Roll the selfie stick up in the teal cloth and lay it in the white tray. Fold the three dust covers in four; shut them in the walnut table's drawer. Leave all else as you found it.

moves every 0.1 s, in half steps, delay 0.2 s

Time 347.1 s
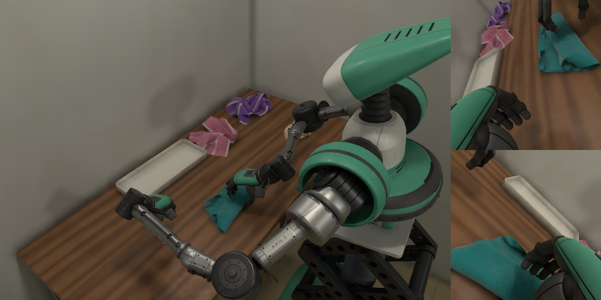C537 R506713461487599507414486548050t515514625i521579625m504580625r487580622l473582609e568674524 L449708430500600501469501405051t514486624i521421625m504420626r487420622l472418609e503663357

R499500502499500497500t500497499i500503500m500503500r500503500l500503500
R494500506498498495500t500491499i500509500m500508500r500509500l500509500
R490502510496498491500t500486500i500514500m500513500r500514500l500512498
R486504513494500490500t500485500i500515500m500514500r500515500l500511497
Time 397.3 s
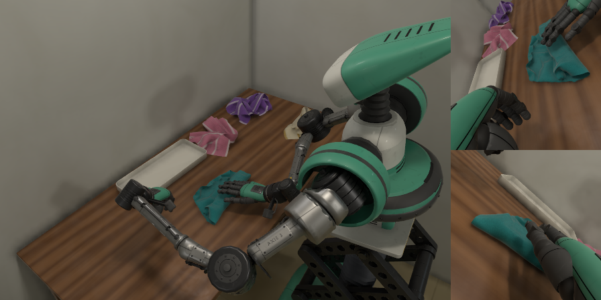C537 R508728463473595515418469548030t555604574i527643597m504653602r482645597l461621587e575683522 L447707437500600501468500405051t514486624i520421626m504420625r487420622l472418609e501667363

R502510501
R502512501
R500512500
R500510500
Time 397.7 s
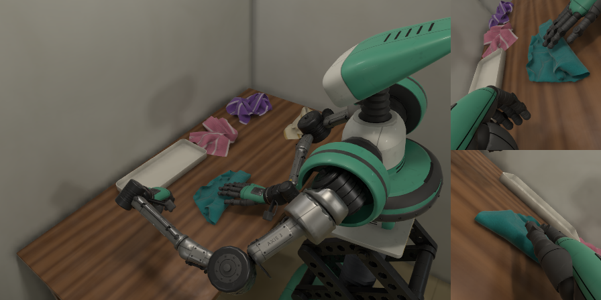C537 R508730463473595515418469548030t555604574i527643597m504653602r482645597l461621587e575684522 L447707437500600501468500405051t514486624i520421626m504420625r487420622l472418609e500667363

R500510500
R500510500
R500512500r500499501
R500498500i500498502r500498502l499503496
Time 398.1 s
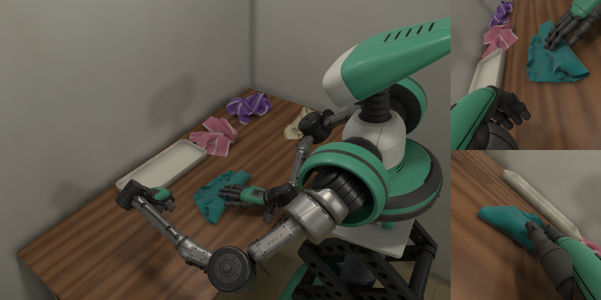C537 R508733463473595515418468548030t555604574i527644596m504653602r482646596l461622587e576685522 L447707437500600501468500405051t514486624i520421626m504420625r487420622l472418609e500667363

Ri499498503m501499502r500497503l499502498
Ri499498503r500498503
Rl500502497
Ri500498502m500499500l500501499
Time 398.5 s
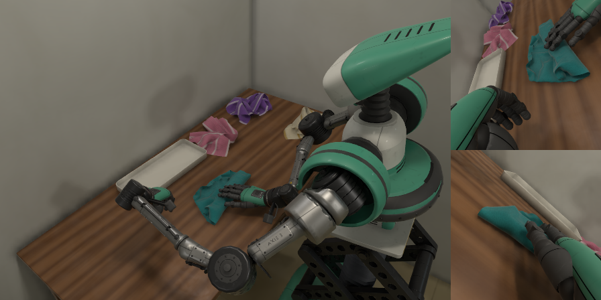C537 R508733463472595516418468548031t555604574i527644596m504654602r482645596l460623585e576685521 L447707437500600501468500405051t514486624i520421626m504420625r487420622l472418609e501667363

Ri500498502l500499501
Rm500500499
Rl500499501
R501502503499500497500
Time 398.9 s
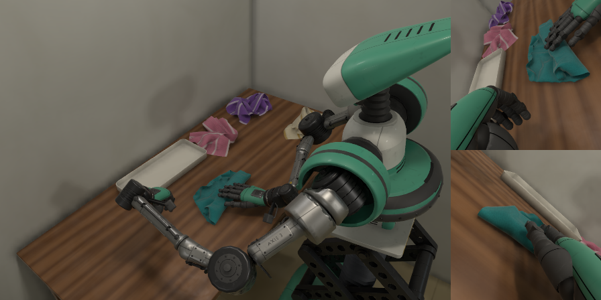C537 R508732463472595516418468548030t555604574i527644596m505653602r482645597l460624584e576685521 L447707437500600501468500405051t514486624i520421626m504420625r487420622l472418609e501667363

Rr500498502
Rm500500501
R500504500r500498502
R497504501i500498503
R493504505
R488504509r501497503
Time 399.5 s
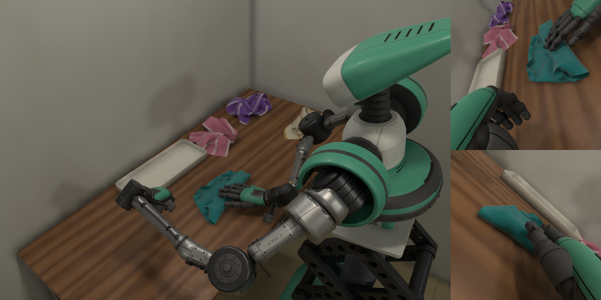C537 R508733463473595516418468548030t555604574i527644596m505654602r482646597l460623585e576685521 L447707437500600501468500405051t514486624i520421626m504420625r487420622l472418609e500667363

R485504510
R485504510i500498502
R486504508r500499501
R486504508i500498501
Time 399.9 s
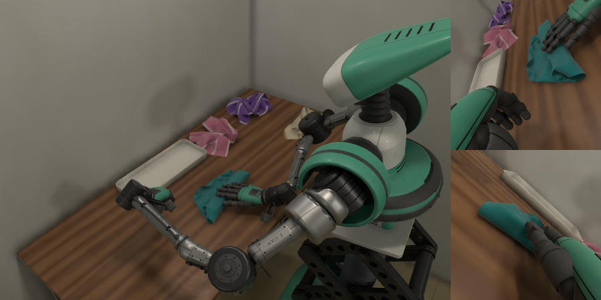C537 R506733464473595516418468548030t555604574i527644597m505654602r483644598l460623585e576685522 L447707437500600501468500405051t514486624i520421626m504420625r487420622l472418609e501667363

R486502508r499502499
R486502508
R486504508i500501499r500501499
R486504508i500502498
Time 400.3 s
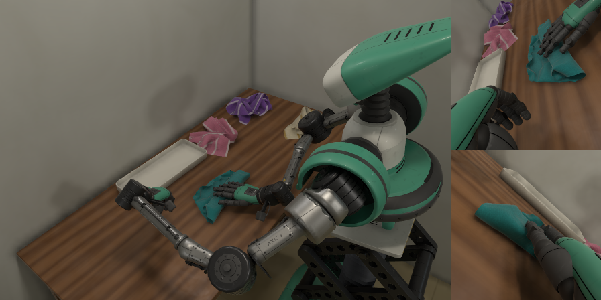C537 R503734466473595516418469548029t555604574i527641599m505654602r483644598l460623585e576684522 L447707437500600501468500405051t514486624i520421626m504420625r487420622l472418609e500667363

R486504508l501499501
R486504508r500499500
R486504508
R486506508r500500499
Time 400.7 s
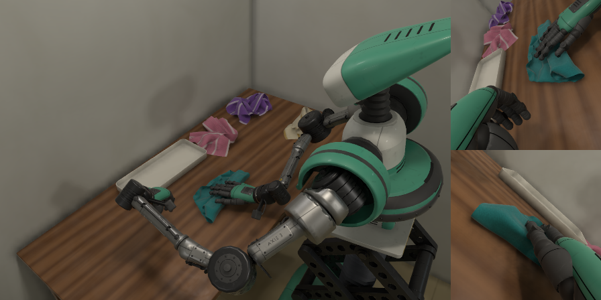C537 R500734468473595516418469548029t556604574i527643597m505654602r483644600l460623585e575684522 L447707437500600501468500405051t514486624i520421626m504420625r487420622l472418609e501667363

R486506508t500500501r499504493l499500500
R487504511r499505492
R487504511t499500502r499505492
R485506510t499499502r500499500
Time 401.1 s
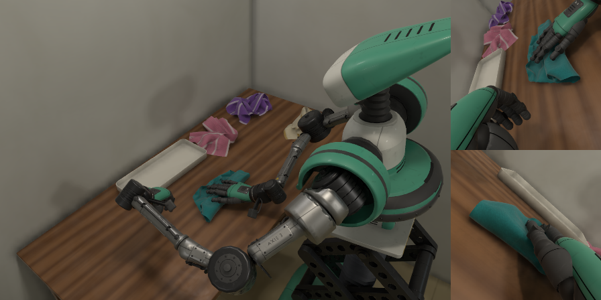C537 R496734470473595515418468548029t556604573i527643597m505654602r483641602l461623585e575683522 L447707437500600501468500405051t514486624i520421626m504420625r487420622l472418609e501667363

R486506508r500499500
R485506510t497500503r500499500
R485506510t498499503r500504495
R489506508t499498503
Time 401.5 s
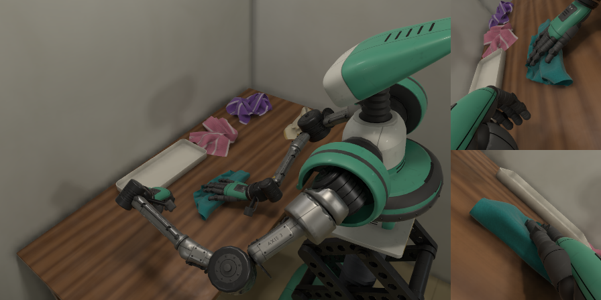C537 R494735472472595515418468548029t556604573i527643597m505654602r483641603l460623585e575683523 L447707437499600501468500405051t514486624i520421626m504420625r487420622l472418609e501667363

hold
Rt501498503
Rt499499503
Rt499499503
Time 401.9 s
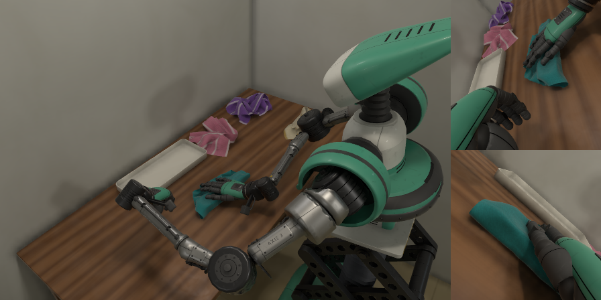C537 R491735473472595515418468548029t554604574i527643597m505654602r483641602l460623585e574683523 L447707437499600501468500405051t514486624i520421626m504420625r487420622l472418609e501667363

Rt501498503
R501508503
R501502503
R502492501
R505482503t501498503
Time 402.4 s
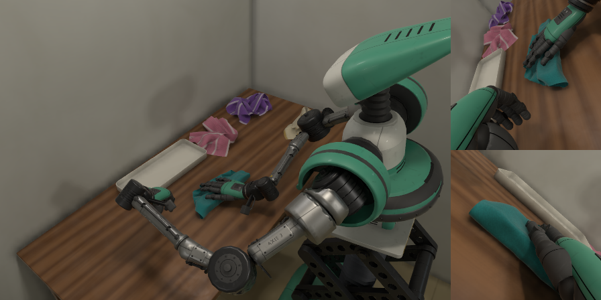C537 R491735473472595515418468548029t555604574i527643597m505654602r483642602l460623585e574683523 L447707437499600501468500405051t514486624i520421626m504420625r487420622l472418609e501667363

R511472504
R523470504501504498500t500501499
R540478506501506498500t499502498e509494517
R550488510499506497500
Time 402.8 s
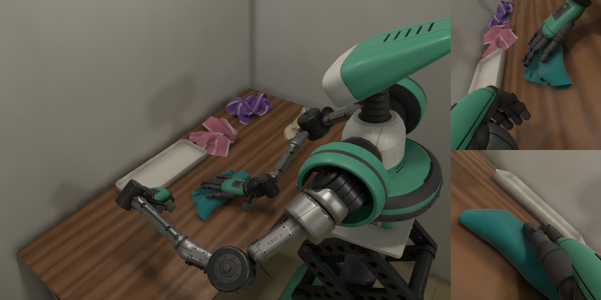C537 R493730474473595515418469548031t556602577i527643597m505654602r483642602l460623585e575682525 L447707437500600501468500405051t514486624i520421626m504420625r487420622l472418609e500667363

R553492512501506498500t501500499
R556496511501506498500t500501499
R552500509501506498500
R543506506501506498500t501500500
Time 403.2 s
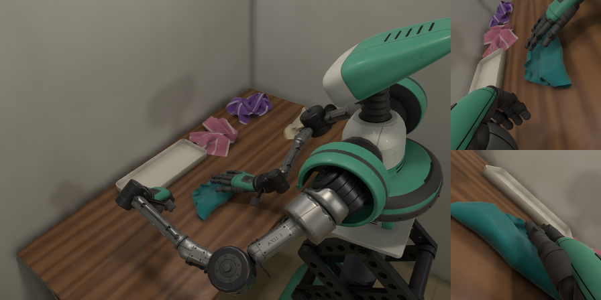C537 R502728475475595517420470552030t556603575i527643597m505654602r483642602l460623585e578682528 L447707437500600501468500405051t514486624i520421626m504420625r487420622l472418609e501667363

R530512503t499500500
R518510501t499500500
R509508500t498501500
hold
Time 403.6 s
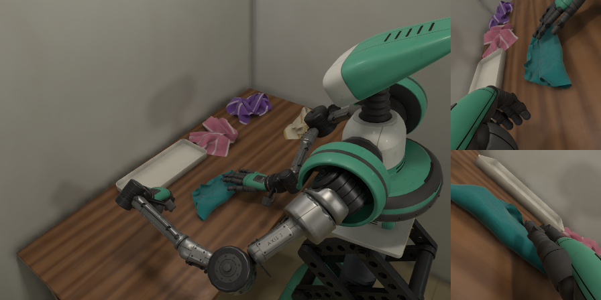C537 R512729477476595518422470554030t557603574i527643597m505654602r483642602l460623585e583684530 L447707437500600501468500405051t514486624i520421626m504420625r487420622l472418609e501667364

Rt498501500
Rt501500500
hold
hold
R500502500t499500500
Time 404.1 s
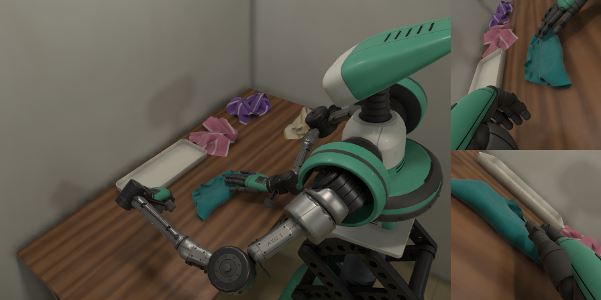C537 R513730477476595518422470554030t557604574i527643597m505654602r483642602l460623585e583684530 L447707437500600501468500405051t514486624i520421626m504420625r487420622l472418609e501667363

R500504500r499503496
R500508500t500500501
R500510500t499501500e496498500
R502510501
R502512501t501500500r500499500
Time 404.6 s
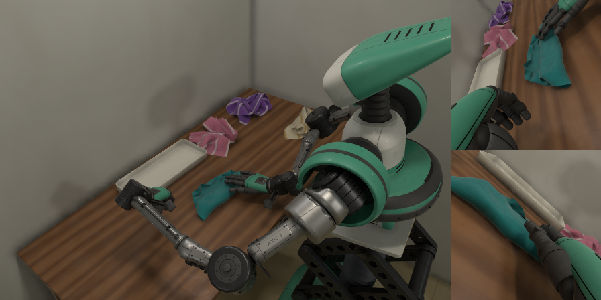C537 R513731477476595518422470554030t556604575i527643597m505654602r483642601l460623585e583685530 L447707437500600501468500405051t514486624i520421626m504420625r487420622l472418609e501667363

R500512500r500502496
R500498500
Rr500502497
Rt499501500r500501498
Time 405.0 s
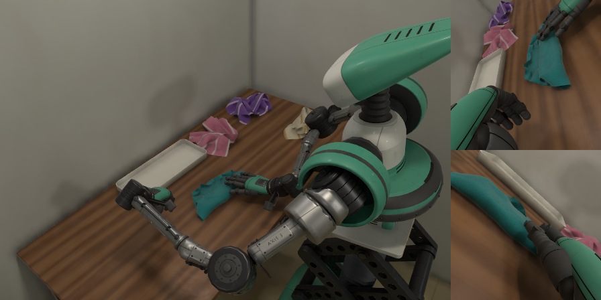C537 R513732477475595519422469554030t557603574i527644596m505654602r482645598l460623585e583685530 L447707437499600501468500405051t514486624i520421626m504420625r487420622l472418609e500667363

Rr500501497
Rr500501496
Rt501500500r499503493
Rt499500500r499503495
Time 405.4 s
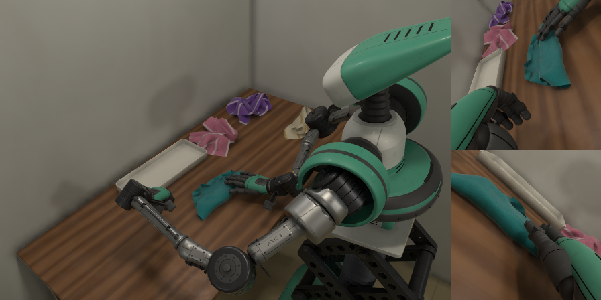C537 R513732477476595518422470554030t556604574i527643596m505654602r483644599l460623585e583684530 L447707437500600501468500405051t514486624i520421626m504420625r487420622l472418609e500667363

Rt499500500r500500501
Rt501500500r500500502
R501500498t499500500r500498503
R501502498t499500500i500500501
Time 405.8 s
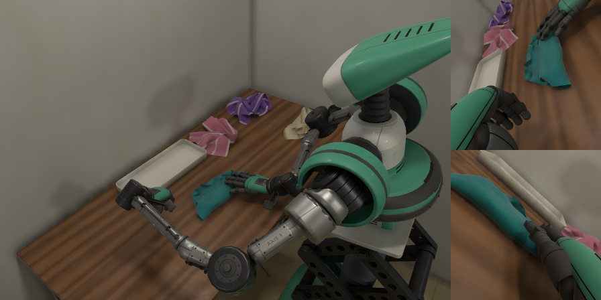C537 R513732477476595518422470554030t556604574i527643596m505654602r482646595l460623585e583684530 L447707437500600501468500405051t514486624i520421626m504420625r487420622l472418609e500667363

hold
R499502502
R494502506
R488502509
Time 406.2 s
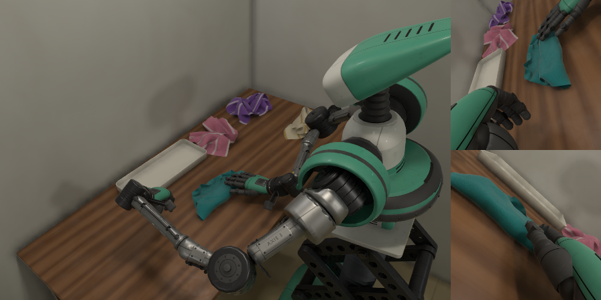C537 R513732477476595518422470554031t555604574i527645596m505654602r482645597l460623585e583685530 L447707437500600501468500405051t514486624i520421626m504420625r487420622l472418609e500667363

R485504510
R485504510
R487502511
R487502511
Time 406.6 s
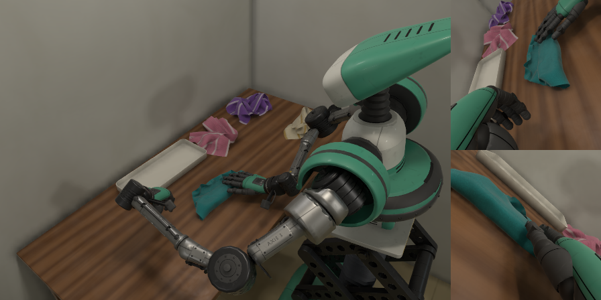C537 R510733479476595518422470554030t555604574i527644596m505654602r482645597l460623585e583684530 L447707437500600501468500405051t514486624i520421626m504420625r487420622l472418609e500667363

R487504511
R486504508i500500499
R486502508
R486502508i500500499
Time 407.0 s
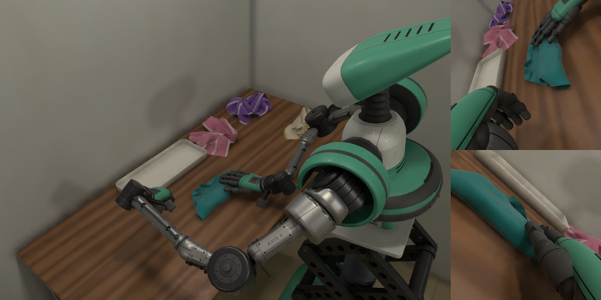C537 R507734481476595518422470554030t555604574i527644597m505654602r482645597l460623585e583684531 L447707437500600501468500405051t514486624i520421626m504420625r487420622l472418609e500667363

R487504511
R487504511
R487504511t500500501
R485504510
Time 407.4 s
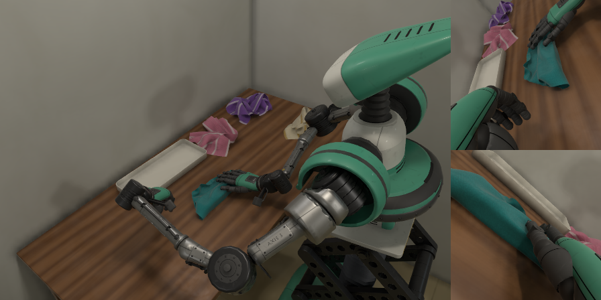C537 R504734483476595518422470554029t555604573i527643596m505654602r482645597l460623585e583683531 L447707437500600501468500405051t514486624i520421626m504420625r487420622l472418609e500667363

R485506510
R485506510t499499502
R487504511499502497500
R486504513t500498503
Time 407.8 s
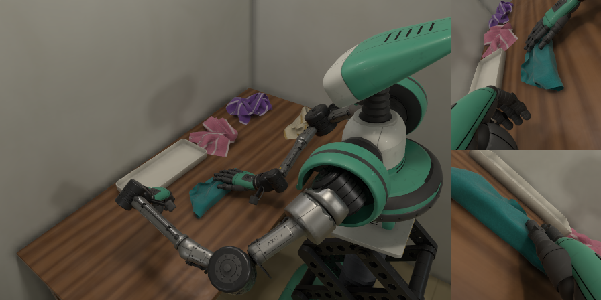C537 R501734485475595518422469554029t556605573i527643596m505654602r482645597l460623585e583683531 L447707437500600501468500405051t514486624i520421626m504420625r487420622l472418609e501667363

R487506511
R487508511t499498503
R487508511t499498504
R487508511
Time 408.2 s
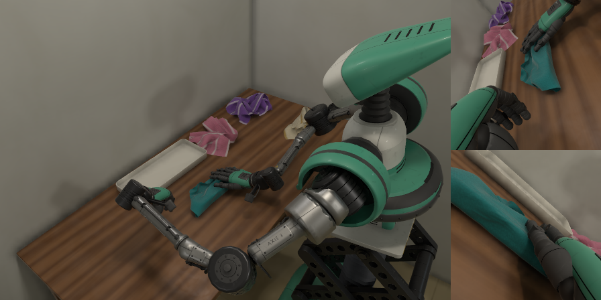C537 R498734487475595518422469555029t556604573i527643596m505654602r482645597l460623585e582683531 L447707437499600501468500405051t514486624i520421626m504420625r487420622l472418609e500667363

hold
hold
Rt498499503
hold
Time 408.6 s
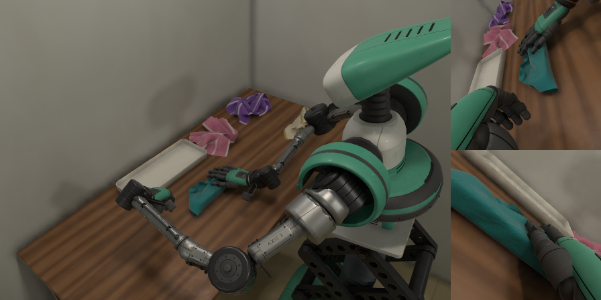C537 R496734488475595518422469555029t555604574i527643596m505654602r482645597l460623585e582682531 L447707437500600501468500405051t514486624i520421626m504420625r487420622l472418609e500667363

hold
Rt498499504
R501504503
R502494501
R504484497
R508474491t500498502
R514470480t501500499
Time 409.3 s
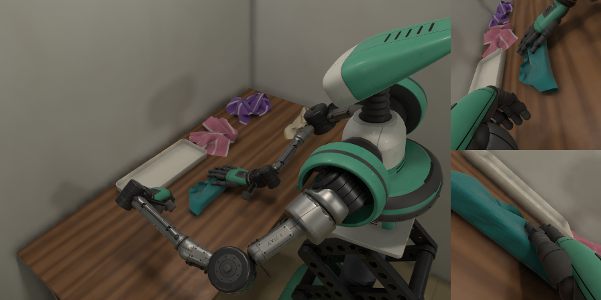C537 R496733488476595518422470555031t555603577i527643596m505654602r482645597l460623585e582682532 L447707437500600501468500405051t514486624i520421626m504420625r487420622l472418609e500667363

R520478468501502498500t501501497e488500489
R524490461t501502497e488504484
R522502469500502500500e493508484
R517510478
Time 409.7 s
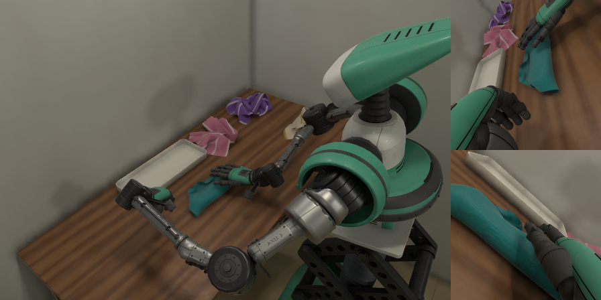C537 R499728483477595518422470555030t555603576i527643596m505654602r482645597l460623585e580682531 L447707437500600501468500405051t514486624i520421626m504420625r487420622l472418609e500667363

R510510490
R505506496t501500500
hold
Rt501500500
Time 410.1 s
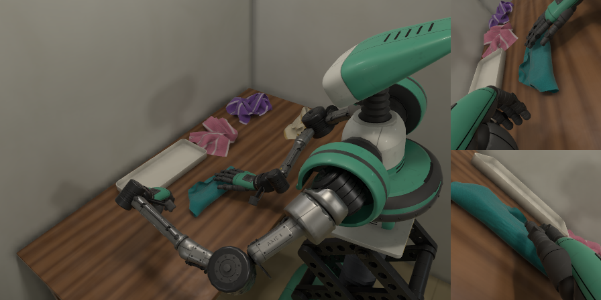C537 R503730479477595518423470556030t556604575i527643596m505654602r482645597l460623585e580683528 L447707437500600501468500405051t514486624i520421626m504420625r487420622l472418609e500667363

Rt499500500
hold
R500500500t499500500
R500504500
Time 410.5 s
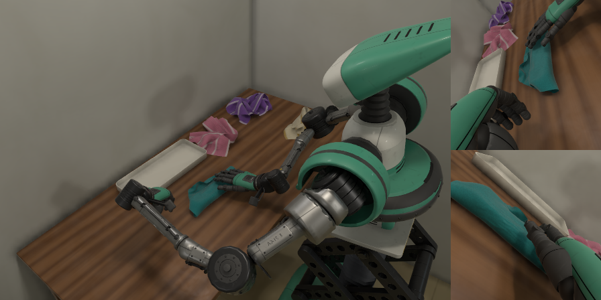C537 R503730479477596518423470556030t556604574i527643596m505654602r482645597l460623585e580684528 L447707437500600501468500405051t514486624i520421626m504420625r487420622l472418609e500667363

R500506500
R500508500
R500510500
R501512498
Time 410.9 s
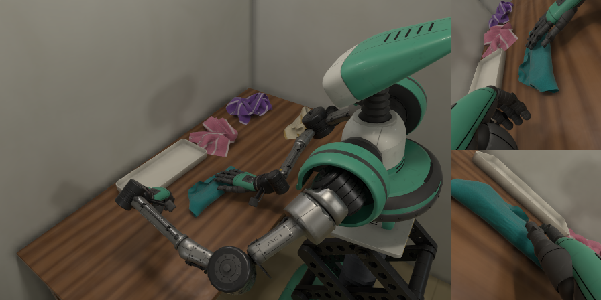C537 R503731479477596518423470556030t555604574i527643596m505654602r482645597l460623585e580684528 L447707437500600501468500405051t514486624i520421626m504420625r487420622l472418609e500667363

R503512499
R502512501i500499502
R500500500500500500500m499500500
Ri500497505r501499501
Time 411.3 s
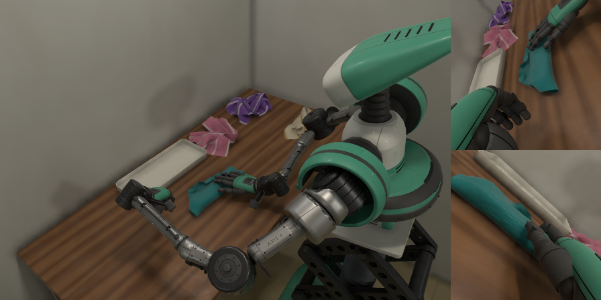C537 R503733479476595519423470556031t555604574i527646594m505654602r482645596l460623585e580685527 L447707437500600501468500405051t514486624i520421626m504420625r487420622l472418609e500667363

Ri500496505m500499500
Rr500500501
hold
Ri501496504
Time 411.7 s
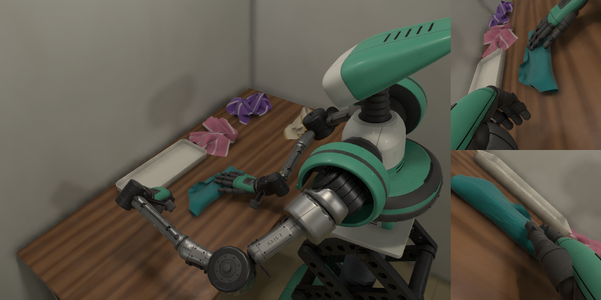C537 R502733479476595519423469556031t555604574i526645595m504653602r483645597l460623585e580685527 L447707437500600501468500405051t514486624i520421626m504420625r487420622l472418609e500667363

hold
hold
Rm500500501
R502502501i500496504
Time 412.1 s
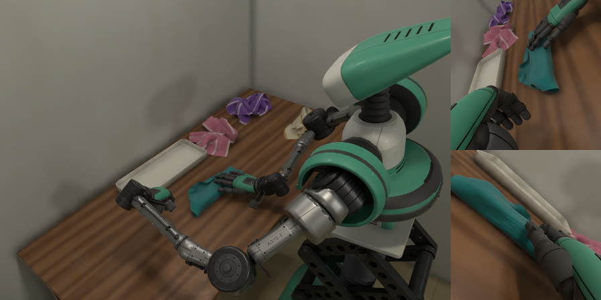C537 R502733479476595519423469556030t555604574i527644596m504653601r482645598l460623585e580685527 L447707437500600501468500405051t514486624i520421626m504420625r487420622l472418609e500667363

hold
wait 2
R502504501
R495504504
R491504508i499497504
